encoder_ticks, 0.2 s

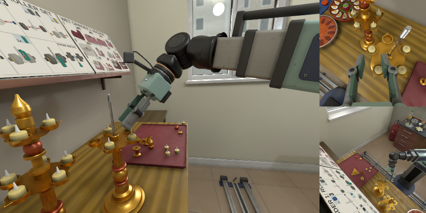R joints 33 99 36 35 42 -80 113, 624 -199 286, 60 39 -70, 55 -83 0, 34. Torso joints 694. Camera 474 121 403, 19 -95 -25, -98 -18 -6
2427,3172,36,35,2522,1137,3330,34,694

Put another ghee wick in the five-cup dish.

2486,3173,58,57,2506,1032,3238,34,694
